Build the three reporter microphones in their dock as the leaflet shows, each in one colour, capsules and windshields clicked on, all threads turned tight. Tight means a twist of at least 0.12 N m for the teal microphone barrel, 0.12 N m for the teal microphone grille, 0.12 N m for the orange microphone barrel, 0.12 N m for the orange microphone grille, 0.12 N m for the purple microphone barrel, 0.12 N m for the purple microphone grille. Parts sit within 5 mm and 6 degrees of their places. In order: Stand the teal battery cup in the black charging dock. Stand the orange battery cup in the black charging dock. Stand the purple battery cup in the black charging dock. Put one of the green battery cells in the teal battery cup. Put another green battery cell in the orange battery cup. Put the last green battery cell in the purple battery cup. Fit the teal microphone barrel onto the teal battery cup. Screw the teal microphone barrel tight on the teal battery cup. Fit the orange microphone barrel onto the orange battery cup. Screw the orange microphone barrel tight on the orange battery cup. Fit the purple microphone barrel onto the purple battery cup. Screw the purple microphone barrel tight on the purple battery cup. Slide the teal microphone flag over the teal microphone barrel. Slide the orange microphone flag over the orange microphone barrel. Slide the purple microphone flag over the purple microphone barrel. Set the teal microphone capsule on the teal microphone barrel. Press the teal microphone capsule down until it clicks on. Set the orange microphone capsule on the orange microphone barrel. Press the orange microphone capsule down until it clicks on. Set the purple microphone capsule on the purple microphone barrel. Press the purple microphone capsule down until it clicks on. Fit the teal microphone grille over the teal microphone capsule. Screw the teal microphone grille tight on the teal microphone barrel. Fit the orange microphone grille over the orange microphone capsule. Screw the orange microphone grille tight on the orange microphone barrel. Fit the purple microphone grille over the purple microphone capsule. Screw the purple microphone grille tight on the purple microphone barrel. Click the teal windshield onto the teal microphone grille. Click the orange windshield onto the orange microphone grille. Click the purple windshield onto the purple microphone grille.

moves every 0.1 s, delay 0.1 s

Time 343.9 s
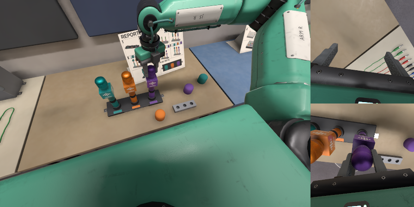C560 R496590342499600500591501541042e590530350 L362571292500600500443500418110e342550209

R503505500501555499500e497489498
R503505500501555499500
R502505500500555499500
R502505500500555500500
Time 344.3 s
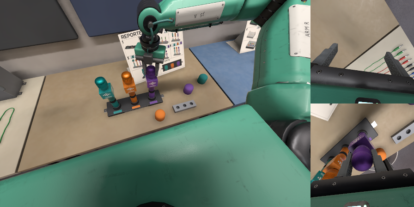C560 R496590342499600500592501460042e589526349 L362571292500600500443500418110e342550209

R502504500501547500500
R502504500501533500500
R502504500501519500511
hold
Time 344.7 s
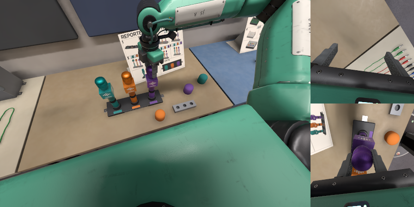C560 R496590342500600500553500415042e589524348 L362571292500600500443500418110e342550209

hold
hold
R501499499500489500500e499498500
R501499499500468500500
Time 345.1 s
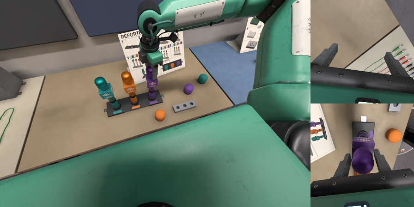C560 R496592342500600500556500417053e589524347 L362571292500600500443500418110e342550208

R501499499500453500500
R501499499500449500500
R501499500500449500500
R501499499500448500500e500506502
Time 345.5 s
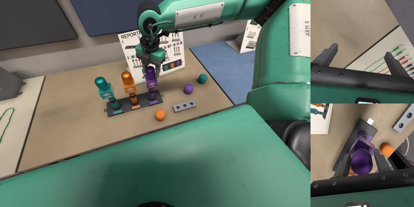C560 R496591342500600500597500476053e589528349 L362571292500600500443500418110e342550208

R501499499500448500500
R501499499500449500500
R502499499500449500500
R502499499500449500500e500508502
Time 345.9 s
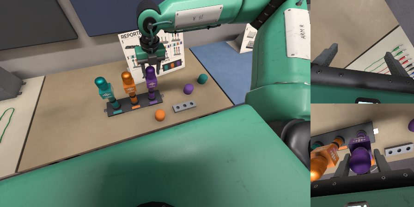C560 R496591342500600500590500543053e589532350 L362571292500600500443500418110e342550208

R501499499500449500500
R501499499500448500500
R501499500500448500500e500508502
R501499500500449500500
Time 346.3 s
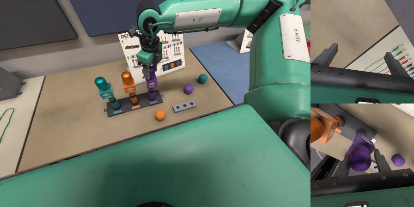C560 R496591342500600501533499594053e589535350 L362571292500600500443500418110e342550208

R501499499500449500500
R501499499500449500500e499505501
R502499499500449500500
R502499499500448500500
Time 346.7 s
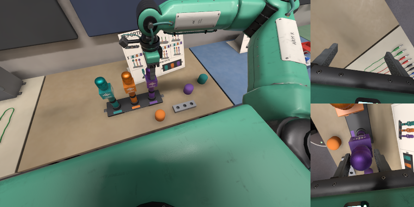C560 R496590342500600501457499590053e589537351 L362571292500600500443500418110e342550208

R501499499500448500500
R501499499500449499500e498505502
R501499499500449499500
R501499499499449500500
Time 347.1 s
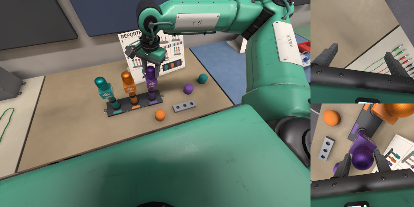C560 R496590342500600501406500534053e589540351 L362571292500600500443500418110e342550208

R501499500499448500500e499506501
R502499500500448500500
R501499499500456500500
R501499499500470500500
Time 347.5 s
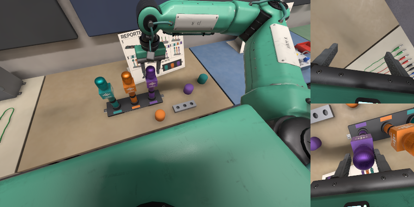C560 R496590342500600500409500459053e589543352 L362571292500600500443500418110e342550208

R501499499500483500500
hold
hold
R502500499501500500500
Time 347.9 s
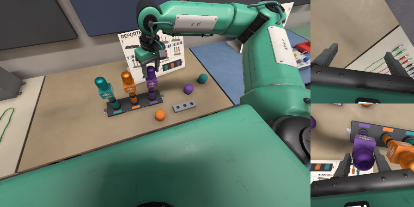C560 R496590342500600500420500440053e589543352 L362571292500600500443500418110e342550208

hold
R501499500
hold
R501499499500500500480
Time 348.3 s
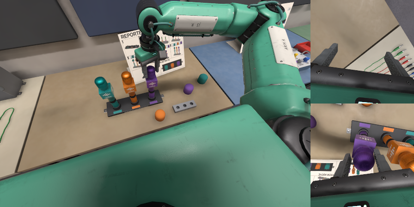C560 R496590342500600501420500440053e588543352 L362571292500600500443500418110e342550208

hold
hold
hold
R502500500500501500500
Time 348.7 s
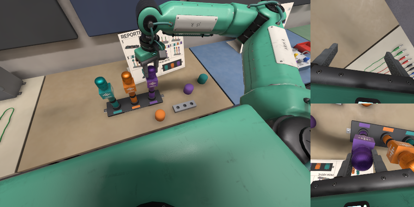C560 R496590342500600501420500440042e589543352 L362571292500600500443500418110e342550208

R502503500500508500500
R502505500500518500500e500499500
R502506500500533500500e500495499
R502506500500547500500e499495499
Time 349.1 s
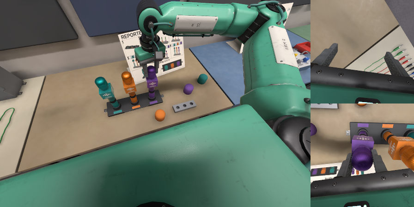C560 R496590342499600500407499464042e589542352 L362571292500600500443500418110e342550208

R502506500500554499500
R502506500501555500500
R502506500501555500500
R502505500501555500500
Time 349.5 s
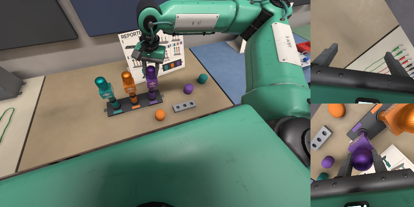C560 R496590342499600500415499552042e589540352 L362571292500600500443500418110e342550209

R502505501501555500500e500494499
R502505501501555500500e500493499
R502505500501555500500e500494499
R502505500501555500500e500494499
